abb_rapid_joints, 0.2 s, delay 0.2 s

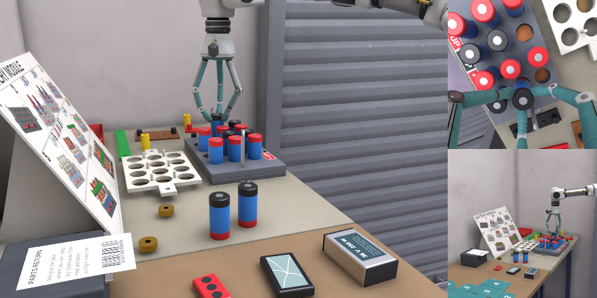R joints 128 57 -122 94 104 -83 75, 630 -420 95, 1 -1 -100, 72 -69 2, 25, tips 0 -18 198, 17 10 199, -16 9 199. Torso joints 249. Base. Camera 739 512 320, -13 -94 -31, -99 13 -1
MoveAbsJ [128.3,56.9,-122.2,93.6,104.5,-83.2,75.1], vmax, fine, tool0;
g_MoveTo 25.3;
Set_thumb [0.0,-18.5,197.8];
Set_index [17.3,10.0,198.9];
Set_middle [-16.3,9.2,198.7];
Set_torso [248.8];
Set_base [0.0,0.0,0.0];

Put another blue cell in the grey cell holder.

MoveAbsJ [126.7,57.4,-122.5,94.4,103.2,-81.5,75.7], vmax, fine, tool0;
g_MoveTo 10.4;
Set_thumb [0.0,1.3,191.0];
Set_index [-13.7,-6.0,184.9];
Set_middle [14.7,-5.8,185.7];
Set_base [0.0,-0.1,0.0];
